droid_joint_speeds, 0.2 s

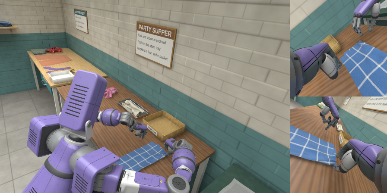R joints 107 62 -79 87 114 -47 -45, 593 -238 80, 14 16 -98, 55 81 21, 28, tips 15 25 124, 21 69 126, 4 68 126, -12 69 121. L joints 103 24 -72 102 44 -73 50, 577 -37 91, 8 -6 -99, -90 42 -10, 0, tips 21 -44 80, 17 -48 125, 6 -44 75, -10 -40 66. Torso joints 343. Base. Camera -230 -598 937, 72 51 -46, 60 -79 7

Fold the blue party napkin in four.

[0.31, 0.23, -0.30, 0.70, -0.96, 0.21, 1.58, 0.71, 0.000, 0.000, 0.000, 0.000, 0.000, 0.000, 0.000, 0.000, 0.000, 0.000, 0.000, 0.000, -0.02, 0.08, 0.03, 0.16, 0.09, -0.12, 0.04, 1.00, 0.000, 0.000, 0.000, 0.000, 0.000, 0.000, 0.000, 0.000, 0.000, 0.000, 0.000, 0.000, 0.000, 0.000, 0.000, 0.00]
